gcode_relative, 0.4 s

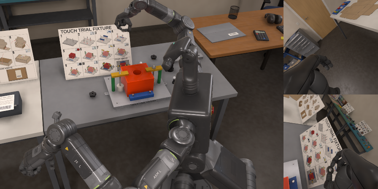R 469 -435 299, -4 1 -100, 94 -33 -4, 10, tips 18 29 107, 18 63 108, 6 45 64, -10 42 58, -22 41 53. L 523 449 213, 0 0 -100, -89 -45 0, 61, tips 15 -9 125, 24 -85 125, 6 -84 126, -10 -41 66, -22 -40 59. Base. Camera 74 919 1084, 15 -73 -67, -97 -23 4

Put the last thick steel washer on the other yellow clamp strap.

T1 G91 G1 X-17.8 Y104.2 Z-1.8 A0.2 B0.3 C-3.6 S0.0
T2 G91 G1 X-0.1 Y0.5 Z-0.1 A0.0 B0.0 C0.0 S60.2
